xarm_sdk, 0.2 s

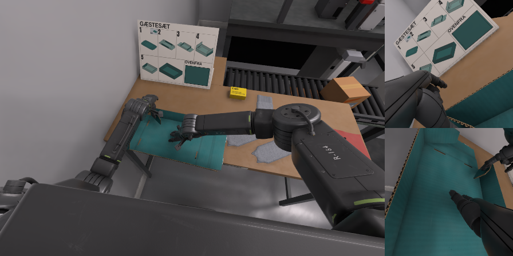R 412 88 818, -19 -25 -95, 58 75 -31, 29, tips 48 87 63, 17 125 76, 6 131 83, -25 110 74, -33 102 73. L 577 258 856, 21 1 -98, -98 -7 -21, 59, tips 15 9 103, 13 -89 104, 5 -37 62, -8 -33 55, -18 -33 50. Base. Head 8 59. Camera 118 10 1474, 51 7 -86, 14 -99 0
right.set_servo_cartesian([412.3, 88.5, 817.9, -161.9, 0.0, 142.2])
right.set_gripper_position(303)
right.move_thumb(48.1, 86.7, 62.6)
right.move_index(17.5, 124.9, 75.6)
right.move_middle(6.5, 131.2, 82.5)
right.move_ring(-24.7, 110.2, 74.3)
right.move_little(-33.0, 102.3, 73.1)
left.set_servo_cartesian([577.3, 258.4, 856.3, -167.9, -0.3, -85.9])
left.set_gripper_position(623)
left.move_thumb(14.6, 8.8, 102.7)
left.move_index(12.7, -88.9, 103.9)
left.move_middle(5.3, -36.8, 62.0)
left.move_ring(-8.5, -33.3, 55.1)
left.move_little(-18.2, -32.8, 49.9)
base.move(0.0, 0.0, 0.0)
head.move(8.3, 58.8)

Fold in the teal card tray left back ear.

right.set_servo_cartesian([410.6, 86.7, 812.0, -159.3, -0.1, 142.2])
right.set_gripper_position(268)
right.move_thumb(47.8, 86.4, 62.8)
right.move_index(16.4, 124.6, 76.1)
right.move_middle(7.7, 124.6, 89.4)
right.move_ring(-24.8, 110.2, 74.3)
right.move_little(-33.1, 103.3, 72.5)
left.set_servo_cartesian([578.1, 258.7, 855.5, -167.9, -0.3, -85.9])
left.set_gripper_position(593)
left.move_thumb(14.6, 5.8, 103.7)
left.move_index(12.9, -88.7, 104.2)
left.move_middle(5.3, -36.8, 62.1)
left.move_ring(-8.5, -33.4, 55.4)
left.move_little(-17.9, -32.9, 49.5)
base.move(0.0, 0.2, 0.0)
